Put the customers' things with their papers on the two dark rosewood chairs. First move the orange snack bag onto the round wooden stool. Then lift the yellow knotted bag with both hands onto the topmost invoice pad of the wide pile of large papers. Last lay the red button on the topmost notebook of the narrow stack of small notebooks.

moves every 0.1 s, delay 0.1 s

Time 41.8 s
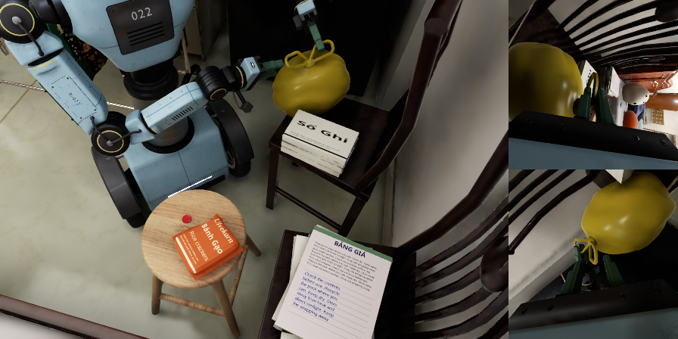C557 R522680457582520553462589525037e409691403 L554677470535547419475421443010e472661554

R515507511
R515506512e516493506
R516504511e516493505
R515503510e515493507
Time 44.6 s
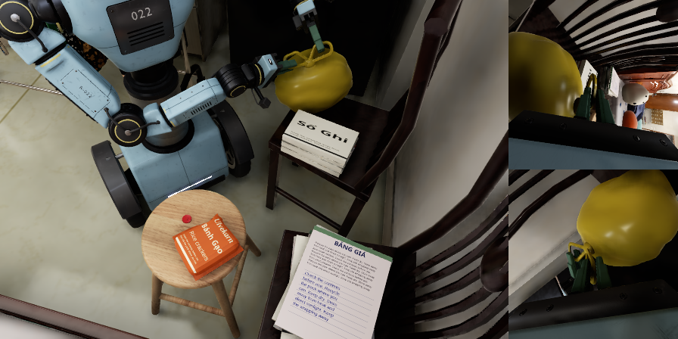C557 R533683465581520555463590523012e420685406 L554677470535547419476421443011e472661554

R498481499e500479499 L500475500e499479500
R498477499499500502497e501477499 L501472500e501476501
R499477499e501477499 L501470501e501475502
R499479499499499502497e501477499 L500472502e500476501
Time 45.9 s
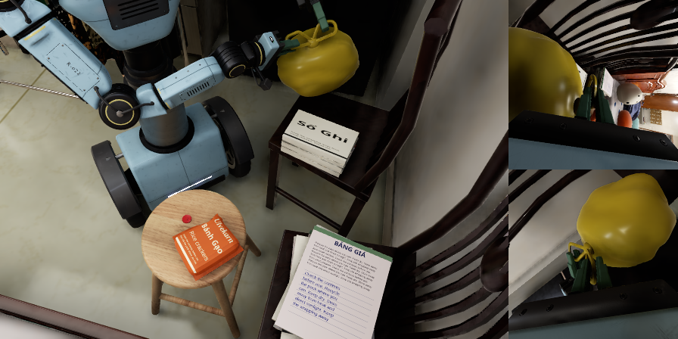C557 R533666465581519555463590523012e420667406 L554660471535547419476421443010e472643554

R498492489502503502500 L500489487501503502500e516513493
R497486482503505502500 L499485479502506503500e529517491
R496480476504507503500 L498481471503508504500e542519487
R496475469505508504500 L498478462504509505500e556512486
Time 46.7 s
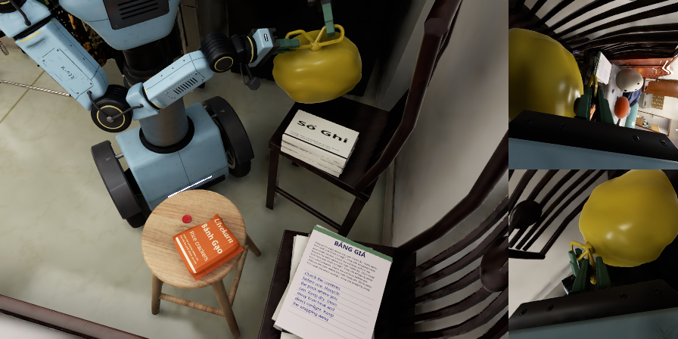C557 R530651446589521541463585538011e415671407 L553647447514556418476422443009e505649546

R495479455499507505500e503492479 L493482450498508503497
R495482454497506504500 L491484449497507502505
R495484453496505503500 L491486448496506502500
R494486452496505502500 L489487448495506501500
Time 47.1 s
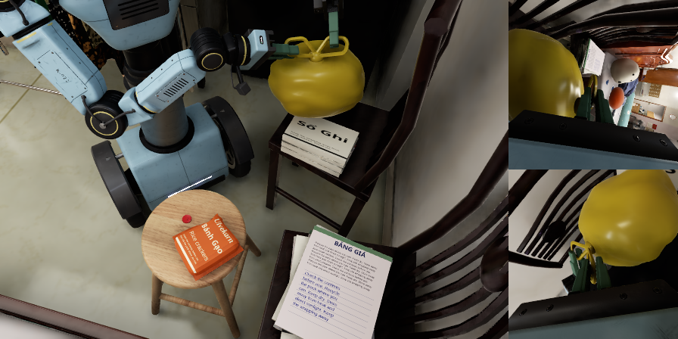C557 R527643427591527531462583540011e415668399 L551640426502555416475419447009e528641536

R494488453495504501500 L489489450495505500500
R495492460496502500500 L489492458495503500500
R496495467496501500500e493490477 L490495466495502500500
R496496471496501500500 L490496469495502500500e522464480
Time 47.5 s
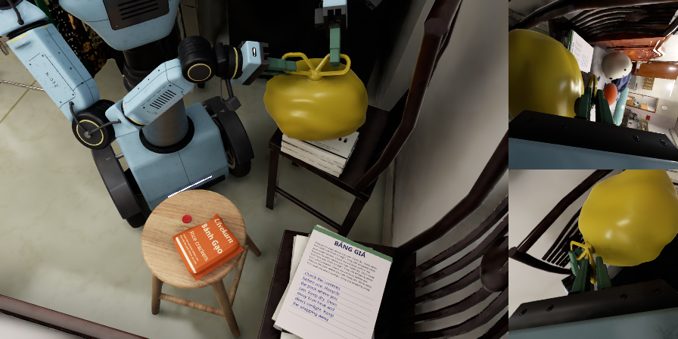C557 R524639407592530524463585536011e412665388 L548636405498549413473416453009e545627525

R497496473497501500500 L492497473496502500500e517475479
R498498477498500500500 L494498478497501500500e509504480
R499498479498500500500 L495499480497501500500e503527478
R498499478498500501500 L494499479497501499500
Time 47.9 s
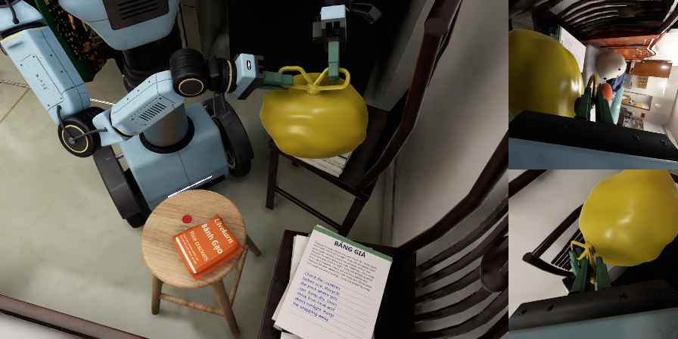C557 R522638396593530522464587533011e408662381 L546635393497545411473414458009e552619517

R497499477497500501500 L493498478497501499500
R496501468497500501500 L493500469496501499500
R495504456497499501500 L492502458495500500500
R495506447497499501500 L493505450
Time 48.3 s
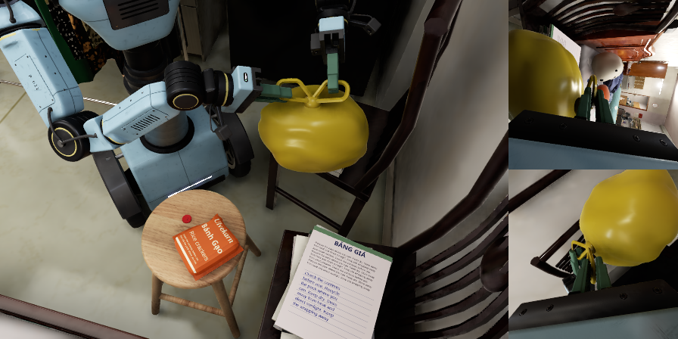C557 R520639385593531522464588529011e405659375 L544635383498542409473412460009e552633505

R495507447498500502500 L494507448497501501500
R497509448499501503500 L496509449
R499511449 L498511449498502501500
R501513450500502503500 L501512449499503501500
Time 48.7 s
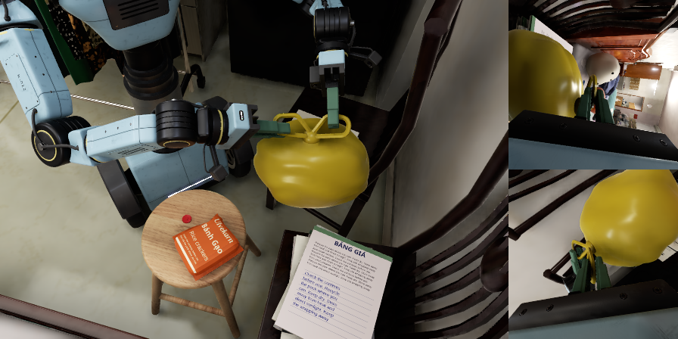C557 R519642363592533522462589526011e402654368 L542639361498539408475410463009e548646482

R503514452500504503500 L502513450500504501500
R505515454500505503500 L504513450499504500500
R506515454499506502500 L505514450499505500500
R507516457499507502500 L507514451498506499500
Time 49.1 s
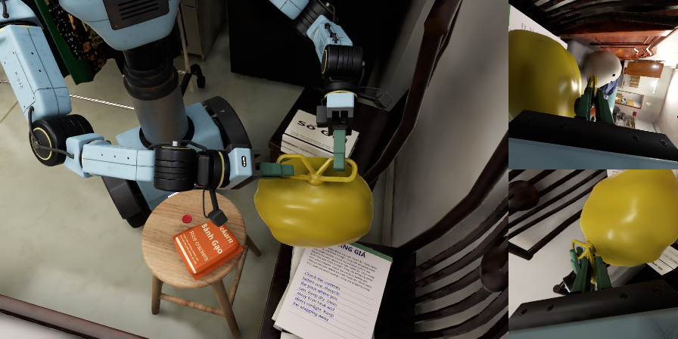C557 R520648342592534519461588528011e406648365 L543646340493539408476410464009e543648462

R508516459498508501500 L508514453498507498500
R509515466498508500500 L508512459497507497500
R509514474497508499500 L508509466497507496500
R506512483497506500500 L506508477497505496500
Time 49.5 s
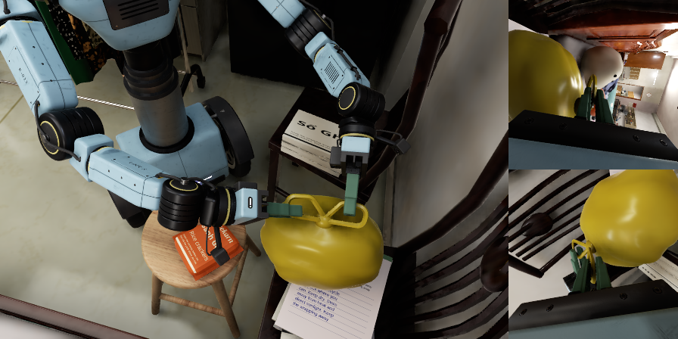C557 R524655325594534509465589529011e413642364 L546652321483537408472409469009e536642443

R503512491498504501500 L503509487
R501513497 L501510494498501498500
R500512500500501501500 L500510498
R499508501 L499506499
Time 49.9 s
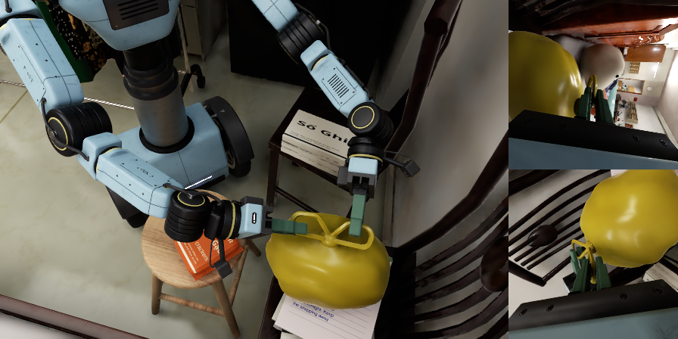C557 R526660320595532502468590529011e416641366 L548657314479535409468409472009e531639434

hold
hold
R499500500
R499502500 L499500499
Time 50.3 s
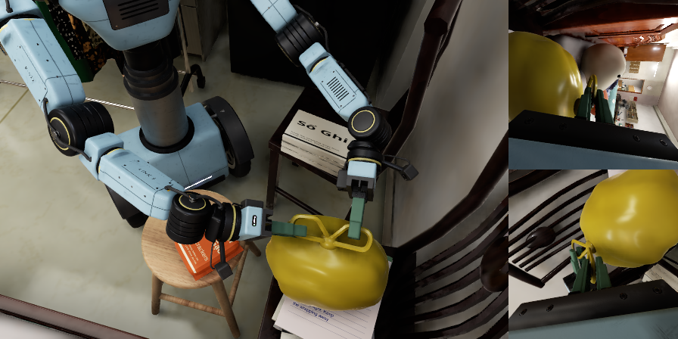C557 R526662320595532502469590529011e417641367 L548659314479535409468409473009e530640434

R499504500 L499502499
R499505501 L499503499
R498505501 L499503499
R498505501 L499504500
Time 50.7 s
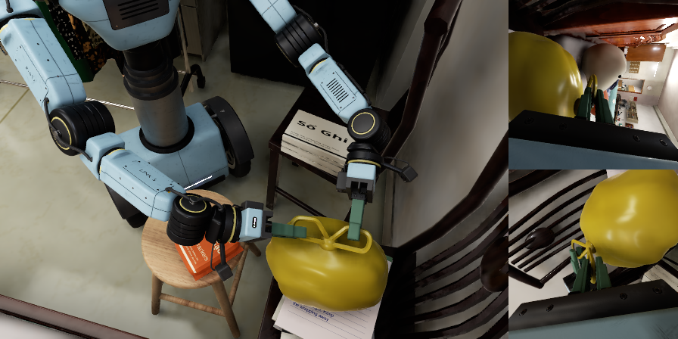C557 R526664320595532502469590529011e417641367 L548660314479535409468409473009e530640433

R499506501 L499504500
R499505501 L499504499
R499505500 L499503499
R499505501 L499503499
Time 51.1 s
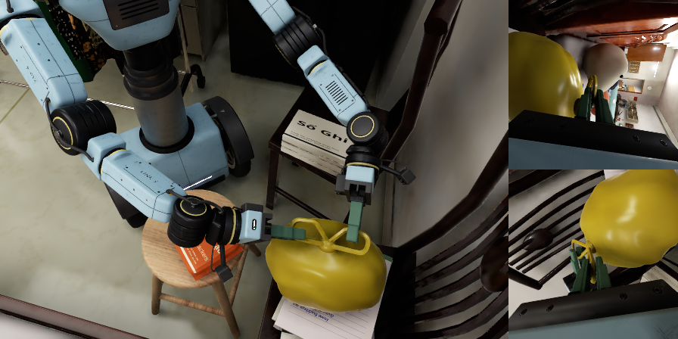C557 R526666320595532502469590529011e417642367 L548662314479535409468409473009e529640433

R499505501 L499504500
R499506501 L499504500
R499506501 L499504499
R499505500 L499504499
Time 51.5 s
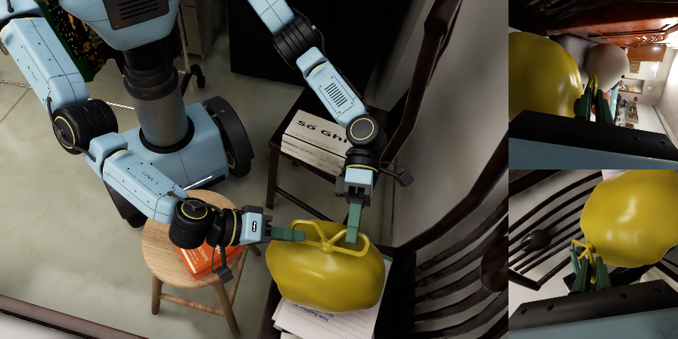C557 R526668320595532502469590529011e418642368 L548665314479535409468409473009e529641433

R498505500 L499503499
R499505501 L499504499
R499506501 L499504499
R499507501 L499505499
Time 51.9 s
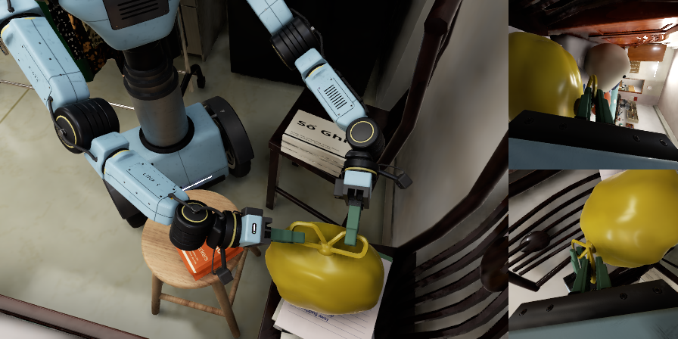C557 R526670320595532501469591529011e419641368 L548667314479534408468409473009e528641432

R499508501 L499506499
R499499500500500501500 L499497500500500499500
hold
hold
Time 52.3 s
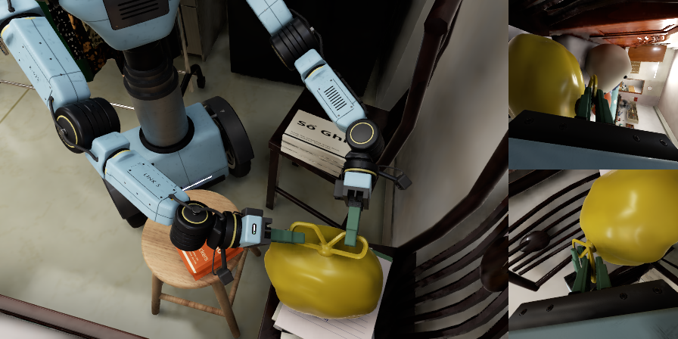C557 R526670320595531501470591529011e419641369 L548667314479535409468409473009e527641432

R499501501
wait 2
R498503501501499502500 L498500499
R498504502501499502529 L497503499499500498531
R498499502 L498497500
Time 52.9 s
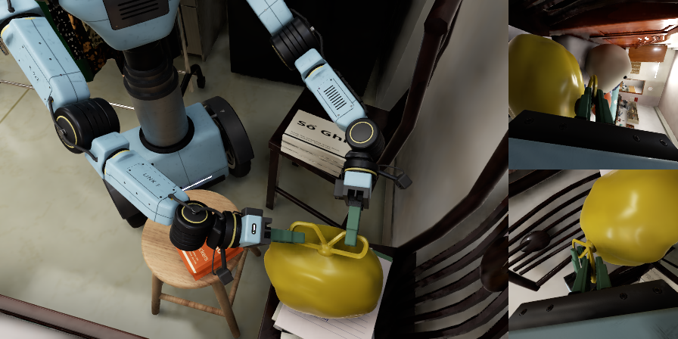C557 R526670320595532502469591529011e419641368 L548667314479535409468409473009e527641432

R498491502500500502500 L498489501
R496484500 L498484504499499498500
R492484500 L500480508498496498500
R486481501 L502479513497493498500
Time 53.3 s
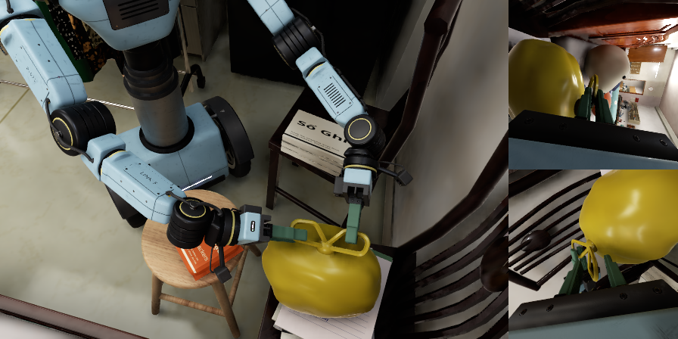C557 R525667320594533502468590529040e416643367 L548664315481535408467410473012e529642434

R481480500 L502483518497491498500
R476482499 L503485520496490497500
R475486500 L503487520495490497500
R479490500 L502491516496492498500
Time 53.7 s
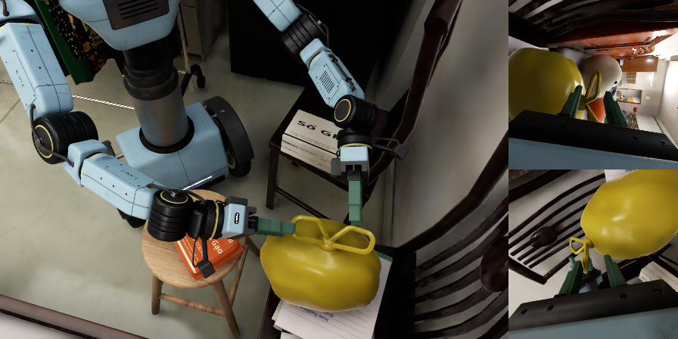C557 R517659320594533502468590529040e406646364 L550656322495531405466410473040e535647446

R486493500 L502494511498494499500e501508512
R493495499 L501497505499497499500
R498499500
R500500500
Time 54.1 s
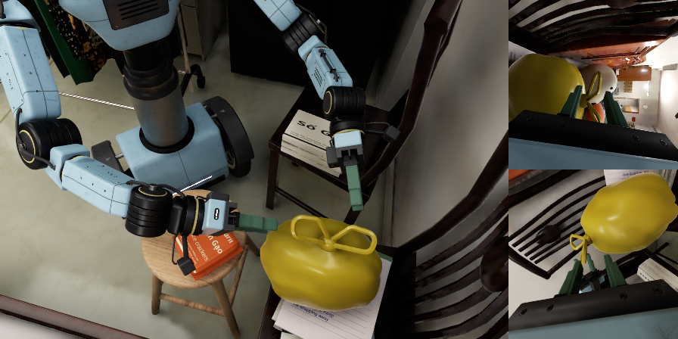C557 R511656320594533502468590529040e399648362 L551653327504527404467410473040e536651453

hold
L500500500
hold
L501501500
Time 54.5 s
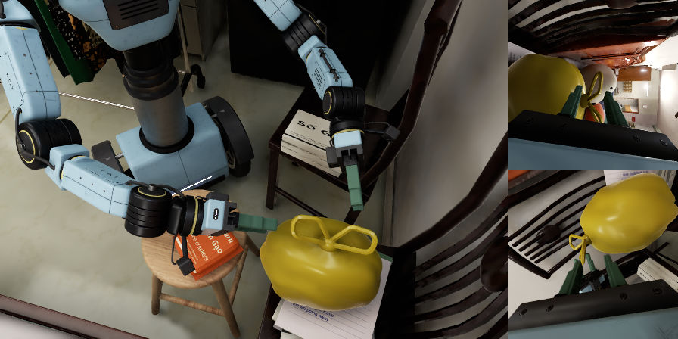C557 R511656320594533502468590529040e399648362 L551653327504527404466410473040e536651453

L500502500
L500502500
hold
hold
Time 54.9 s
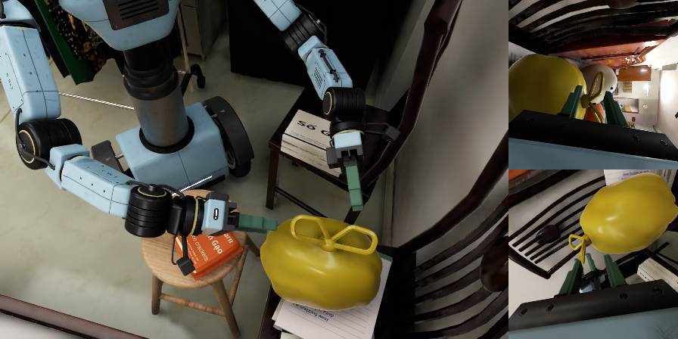C557 R511656320594533502468590529040e399648362 L551653327504527404466410473040e536651453

hold
R493499501 L492500506502501499500
R484499502 L482500512505502498500
R474499502 L472503519508504495500
R469498503 L464508522510505492500
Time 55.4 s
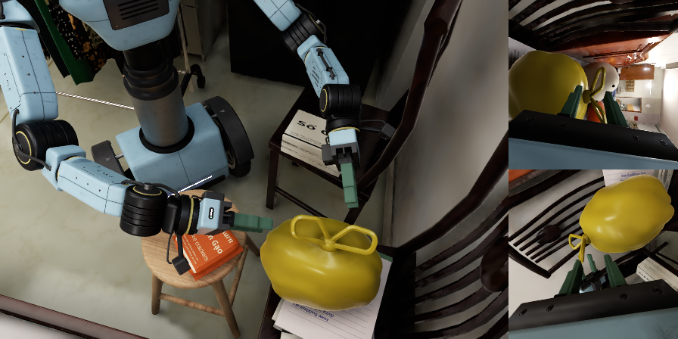C557 R509656320594533502468590529040e396650362 L549654328503529404465411472040e536653455

R467497504 L459516523511507490500
R470497504 L457521521510508488503
R477498503 L457526519509509487500
R484499502 L458529517509509487500
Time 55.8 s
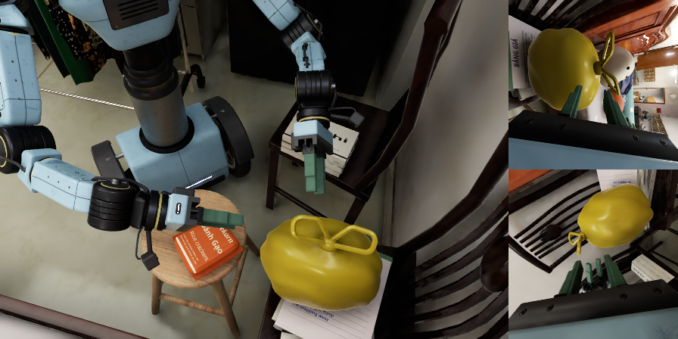C557 R494655322594533502468590529040e382653362 L531659339500544410449422462043e535656461

R492500501 L459531516509509487500
L458531514509508487500e492507501
R500500500 L457532513509507488500e490507497
L457532512509507489500e487509494
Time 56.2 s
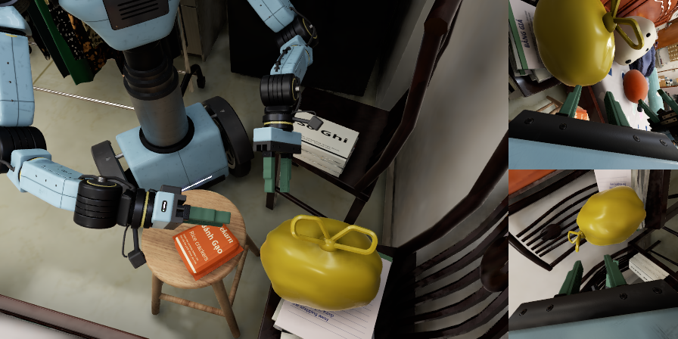C557 R490654323594533502468590529040e378654362 L515670345499554416433437461043e532660463

L457532512510507489500
L457532511510506490500
L457532510511505491500
L457533509511504492500
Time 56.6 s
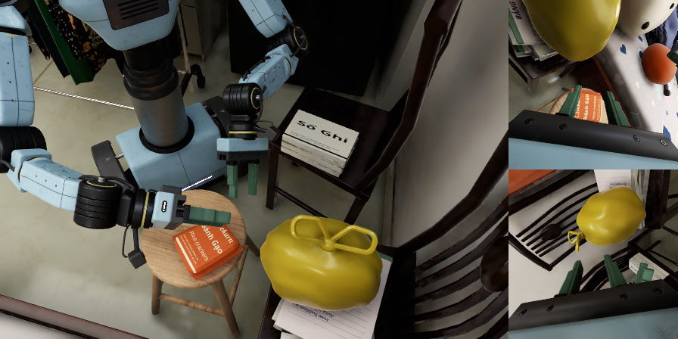C557 R490654323594533502468590529040e378654362 L494686351501566425418457461043e525664459

L458533508511504493500
L458535508512504494503
L461537507513505495500
L464541507513506495500e475503482
